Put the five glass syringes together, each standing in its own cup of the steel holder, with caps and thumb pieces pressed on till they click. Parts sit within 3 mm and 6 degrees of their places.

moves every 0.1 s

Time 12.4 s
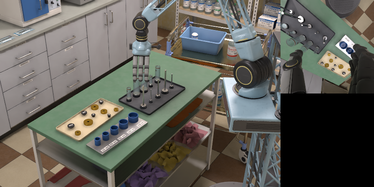C532 R501753726500600500493500400152t500408676i530590678m500590678r470590678e585609701

hold
Ri500503499r500503499
Ri500513494r500513494
Ri500520490r500520490
Ri500528483r500528483
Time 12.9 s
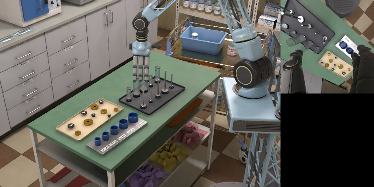C532 R501753726500600500493500400152t500408676i530605671m500590678r470605671e585609701

Ri500522485r500522485
Ri500512491r500512491
Ri500506495r500506495
Ri500503497r500503497
hold
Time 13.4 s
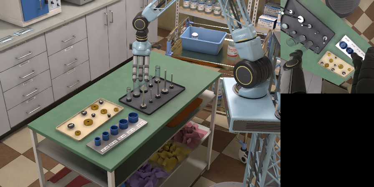C532 R501753726500600500493500400152t500407676i530622659m500590678r470622659e585609701

R500493503500505500500t500504500i500502498m500497500r500502498
R500483507500514500500t500507500m500493500
R501486518500522500500t500510500m500490500
R502500533500528500500t500510499m500490499
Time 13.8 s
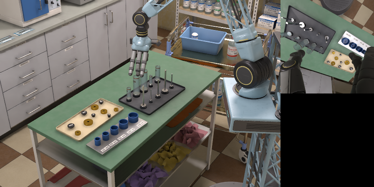C532 R501749731500600500469500405142t500416676i530622660m500581679r470622660e587608699

R502512544500530500500t500510499m500490499
R502514547500531500500t500508500m500490500
R503513545500531500500t500507500m500489500
R503513545500531500500t500506500m500489500
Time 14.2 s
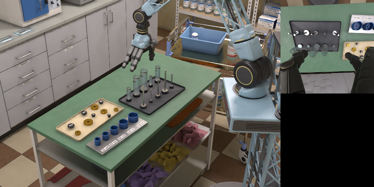C532 R502754749500600499433500425122t500425676i530622660m500570678r470622660e582613706

R502514547501531500500t500507500m500489500
R502514547501530500500t500507500m500489500
R502516541501530500500t500508499m500489500
R502521536501530500500t500508499m500488500
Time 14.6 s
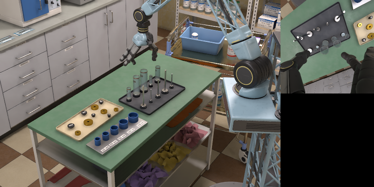C532 R503762770501600499405500469098t500434676i530622660m500555678r470622660e576620713

R501524524501526500500t500509499m500488497
R500526510501518501500t500509500m500488492
R500521501501510501500t500509500m500490490
R501512499t500510500
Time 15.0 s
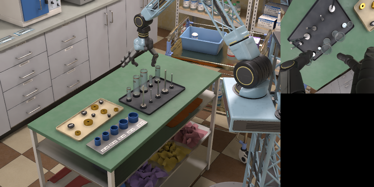C532 R504771775500600500400500493073t500443676i530622660m500540669r470622660e570626717

R500505500t500510500m500496493
R500503500t500510495
R500503499500500500500t500511490
R500503499
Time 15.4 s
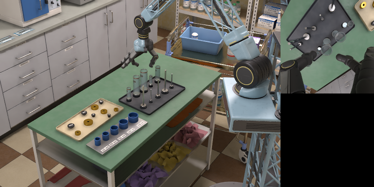C532 R504773775500600500400500493057t500456670i530622660m500537664r470622660e569626718

R500503500t500505492
R500503500t500503494
R500503500t500504501i500501499m500492497r500501499
R500503499t500498502i500503497m500501500r500503497
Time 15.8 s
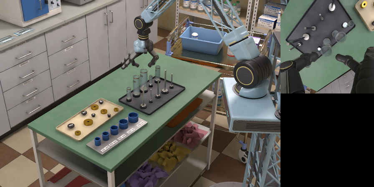C532 R504774775500600500400500493049t500461664i530621660m500533663r470621660e568627718

R500503500t500501500m500499500
R500503500t500500497i500505496m500504501r500505496
R500502500t500500497
Ri500503497r500503497
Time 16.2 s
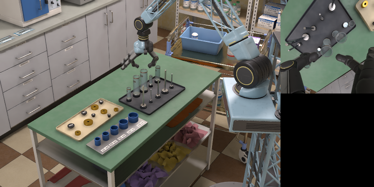C532 R504775775500600500400500493051t500462662i530624658m500536663r470624658e568628719

hold
R500500500
hold
R501505499
R502512498
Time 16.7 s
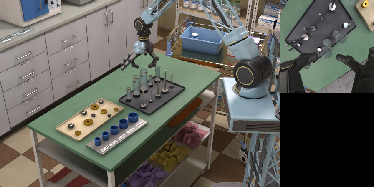C532 R504777774500600500400500493053t500461662i530625657m500537663r470625657e568628719

R501516498
R501516499
R501511499
hold
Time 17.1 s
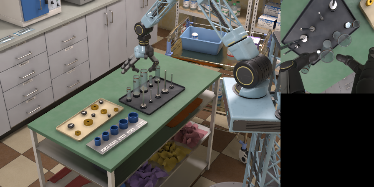C532 R504783774500600500400500493053t500461662i530625657m500537663r470625657e566631721

R500500500
hold
Rt500500499
Rt500504496m500496497
Rt500505497m500495497
Rt500504497
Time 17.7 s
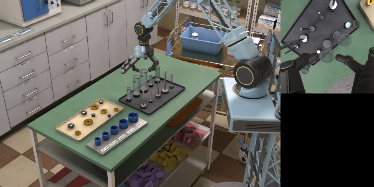C532 R504783774500600500400500493049t500463660i530625657m500535662r470625657e566631721

Rm500497499
Rm500495499
Rt500501500m500494499
Rt500502501m500495500
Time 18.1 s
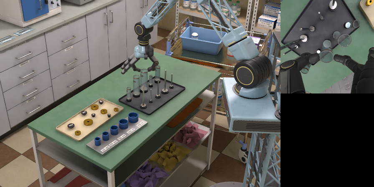C532 R504783774500600500400500493039t500466657i530625657m500528660r470625657e566631721

Rt500505501m500495500
Rt500504500i500499501m500497499r500499501
Rt500504499i500495504m500495498r500495504
Ri500493506m500494497r500493506
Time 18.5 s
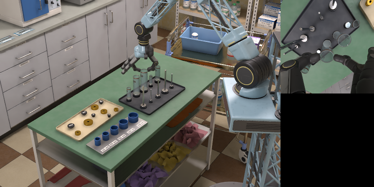C532 R504782774500600500400500493037t500468658i530622659m500528660r470622659e566631721

R500500500t500504498i500493506r500493506
R500499500i500494504r500494504
R500498500
R500488500500501500500t500505498i500496503m500493497r500496503
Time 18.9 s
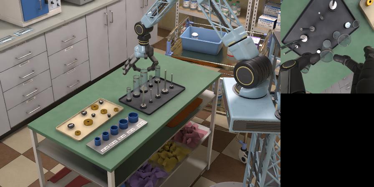C532 R504782774500600500400500493037t500468658i530615664m500528660r470615664e566630720

R500475499500502500500
R500461499500504500500t500506498i500496503m500491497r500496503
R501451499500506500500i500494504r500494504
R500445499500508500500t500507497i500494504m500490496r500494504
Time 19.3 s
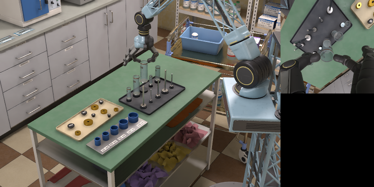C532 R504764774500600500400500500037t500468658i530610668m500528660r470610668e571623715

R500444498500509500500i500495503m500489495r500495503
R498447492500510499500t500508497i500496503m500488495r500496503
R496451483500511499500i500496502m500487495r500496502
R494460470499511500500t500509496i500496502m500486494r500496502
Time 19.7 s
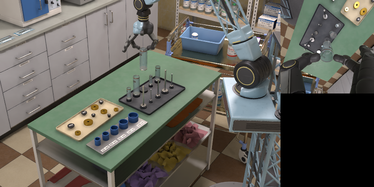C532 R503742769500600501401500516037t500468658i530605671m500528661r470605671e577614704

R492471458499511500500
R490485451500511499500t500510495i500496502m500485493r500496502
R489497448500510499500
R489504447499509500500t500511495i500495503m500483492r500495503
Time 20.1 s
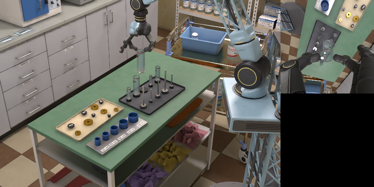C532 R499737747500600500405500531037t500468658i530601673m500528661r470601673e580608691

R490506447499508500500
R490507447500508500500i500496502r500496502
R490507447500508500500
R490507447499508500500i500497501r500497501
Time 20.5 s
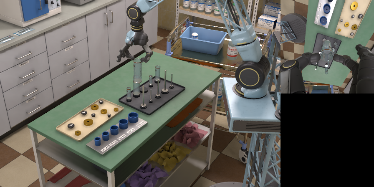C532 R494740724500600501410500543037t500468658i530596676m500528661r470596676e580605682

R490507448499508500500
R490510449500508500500
R490514451500509500500
R492522459499509500500
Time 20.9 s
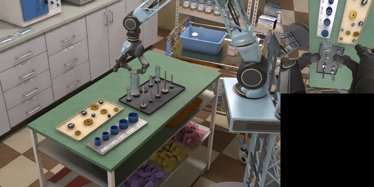C532 R490746703500600501416500555037t500468658i530595676m500528661r470595676e577605674

R493530468499509500500
R496535478499508500500
R498536486500507500500
R499531493500505501500
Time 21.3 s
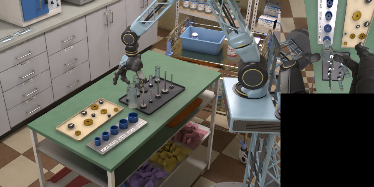C532 R488761694501600500423500564037t500468658i530595676m500528661r470595676e568609671

R500522498500503501500
R500514500
R500511500500501500500e494505506
R500507500e496503506
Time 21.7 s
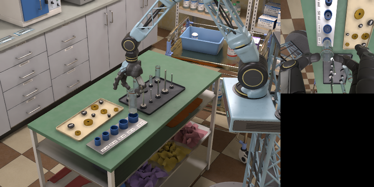C532 R488768694500600500425500566037t500468658i530595676m500528661r470595676e563612673

R500503501e498501502
hold
hold
R500500500
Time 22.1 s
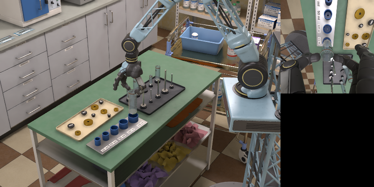C532 R488768694500600500425500566037t500468658i530595676m500528661r470595676e563612673

R501506500
R502513500499500501500
R501514500
R501511501
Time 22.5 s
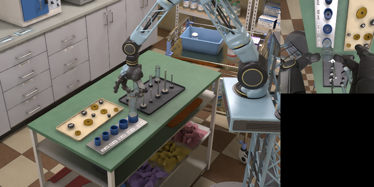C532 R488772694499600499425500566037t500468658i530595676m500528661r470595676e561614675

R501510500
R501512500
R500512501
R500511500
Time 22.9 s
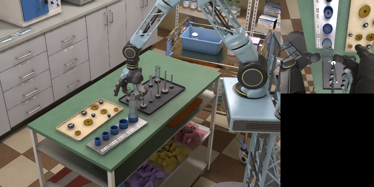C532 R489778694499600499425500566037t500468658i530595676m500528661r470595676e557616676

R500507500
hold
hold
R500502500t500509496m500488495
Rt500503499m500496499
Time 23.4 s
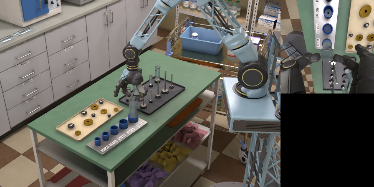C532 R489779694499600499425500566037t500468658i530595676m500528660r470595676e556617676

Rt500499500m500500501
Rm500501500
Rt500498500
Rm500502500
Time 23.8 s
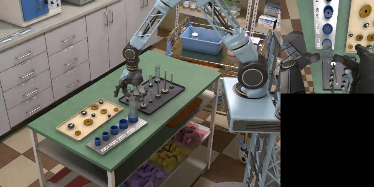C532 R489779694499600499425500566038t500467658i530595676m500528660r470595676e556617676

Rt500496500m500504500
Rt500493502i500510495m500508502r500510495
Rt500494502i500519489r500519489
Rt500498501i500520488m500504501r500520488
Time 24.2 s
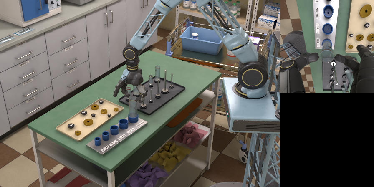C532 R489780694499600499425500566050t500462659i530603672m500535662r470603672e556617676

Ri500519488r500519488
Ri500513491r500513491
Ri500508494r500508494
Ri500504497r500504497
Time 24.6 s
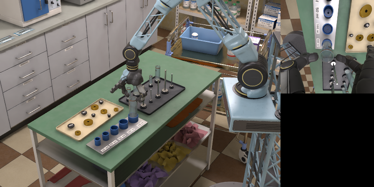C532 R489779694499600499425500566051t500462660i530624658m500536662r470624658e556617676

hold
Ri500501499r500501499
R500497500
R500484501
R501472504
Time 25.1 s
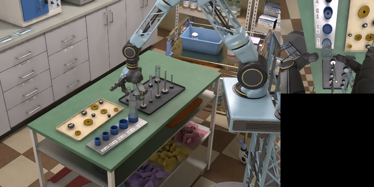C532 R488775694499600499425500566051t500462659i530623658m500536662r470623658e558616675

R502474520i500502498r500502498
R502485537
R502495549500500499500
R503499551
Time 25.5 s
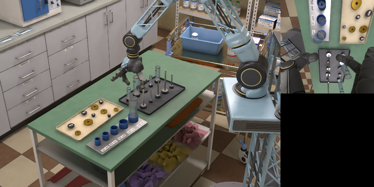C532 R489769711500600499425500566051t500462659i530623659m500536662r470623659e563614680

R504501550
R503502551
R503501551
R503501551
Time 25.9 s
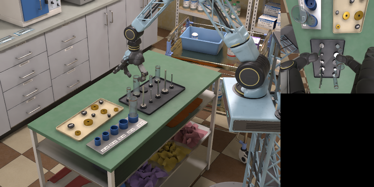C532 R491770733500600499425500566051t500462659i530623659m500536662r470623659e562617691

R503501550
R503502550
R503504549
R503508546501500500500
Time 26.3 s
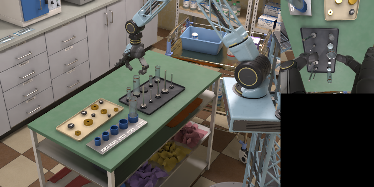C532 R492771754500600499425501566051t500462659i530623659m500536662r470623659e561623702

R502516532
R501522516
R500515505
hold
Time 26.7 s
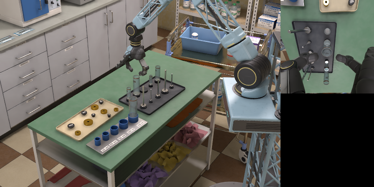C532 R493778761500600500425500566051t500462659i530623659m500536662r470623659e558628709

hold
R500500499
hold
hold
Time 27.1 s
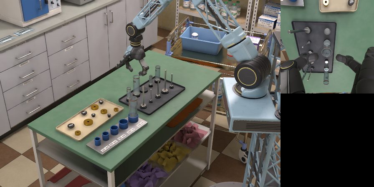C532 R493778761500600500425500566051t500462659i530623659m500536662r470623659e558628708

R500507500
R500514500
R500517501
R500514500
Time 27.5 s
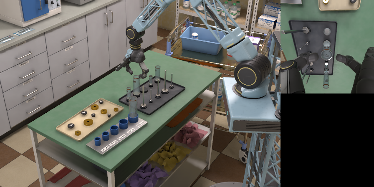C532 R493783761500600500425500566051t500462659i530623659m500536662r470623659e556631710

R500507500
hold
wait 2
Rt500504498i500502498m500496498r500502498
Rt500505498m500495498
